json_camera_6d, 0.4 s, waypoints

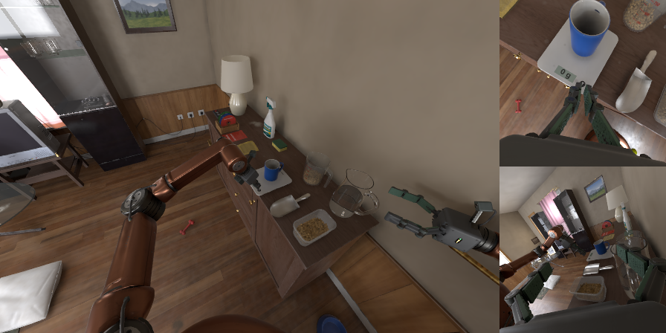R 432 108 538, -78 -38 50, 62 -39 68, 138. L 31 87 833, 33 43 84, 69 51 -52, 9. Camera 1526, 0 -72 -70
{"right": {"position": [0.432, 0.108, 0.538], "rotation": [0.066, -0.837, -0.543, 0.622, -0.391, 0.678], "gripper": 0.138}, "left": {"position": [0.031, 0.087, 0.833], "rotation": [0.651, -0.748, 0.127, 0.685, 0.508, -0.522], "gripper": 0.009}}

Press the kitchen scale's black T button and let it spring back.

{"right": {"position": [0.432, 0.108, 0.538], "rotation": [0.065, -0.837, -0.543, 0.623, -0.391, 0.678], "gripper": 0.138}, "left": {"position": [-0.017, 0.080, 0.773], "rotation": [0.650, -0.749, 0.126, 0.686, 0.508, -0.521], "gripper": 0.062}}
